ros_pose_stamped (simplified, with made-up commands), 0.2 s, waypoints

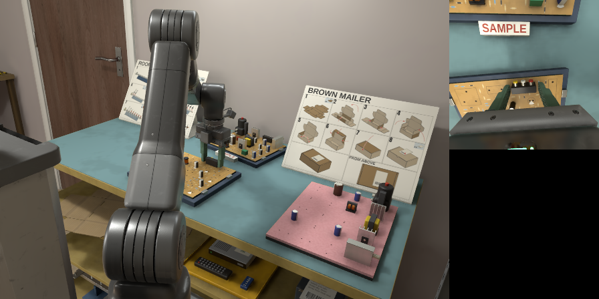R 614 249 43, -1 0 -100, -6 -100 0, 59. Base. Camera -286 -362 568, 77 49 -41, 54 -84 3
pose: {position: {x: 0.6142, y: 0.2486, z: 0.0430}, orientation: {x: -0.999, y: 0.032, z: 0.006, w: 0.001}}
gripper: {position: 0.0589}
base: {forward: 0.0000, left: 0.0000, turn_left: 0.000}

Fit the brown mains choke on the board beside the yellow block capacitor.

pose: {position: {x: 0.6149, y: 0.2485, z: 0.0527}, orientation: {x: -0.999, y: 0.032, z: 0.007, w: 0.000}}
base: {forward: 0.0000, left: 0.0001, turn_left: 0.000}
